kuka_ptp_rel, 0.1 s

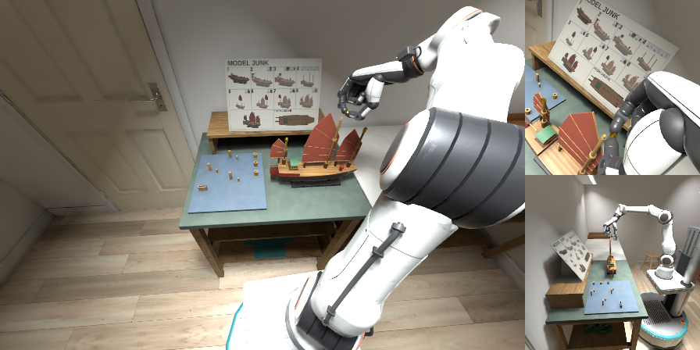R joints 41 9 80 11 96 -83, 556 -215 317, -3 26 -96, 97 24 4, 0, tips 25 51 154, 26 81 157, 9 63 94, -14 59 85, -30 56 76. Torso joints 382. Base. Head -8 47. Camera 20 144 648, 67 -9 -73, -14 -99 0

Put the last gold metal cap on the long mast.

PTP_REL {A1 -0.09, A2 -0.30, A3 0.69, A4 0.58, A5 -0.51, A6 0.00}
